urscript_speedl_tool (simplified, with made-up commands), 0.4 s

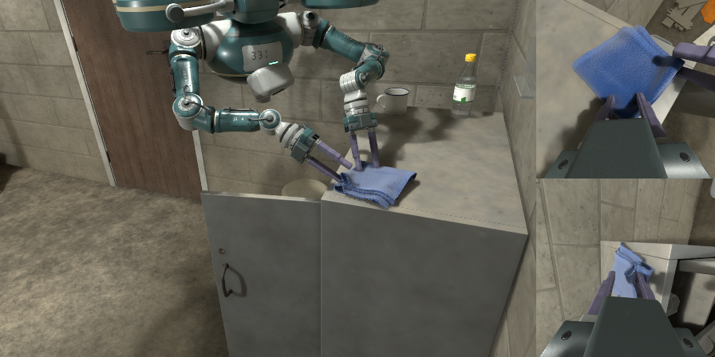R 158 483 874, 77 47 -43, -41 88 22, 38. L 238 506 944, 12 87 -48, -97 0 -23, 40. Camera 1435, -3 49 87, 100 7 0

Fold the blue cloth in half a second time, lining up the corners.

right: speedl(in_tool([0.001, -0.003, 0.012, -0.31, -0.01, 0.01]), a=5)
right: rq_move(135)
left: speedl(in_tool([0.000, 0.000, 0.000, 0.00, 0.00, 0.00]), a=5)
left: rq_move(128)
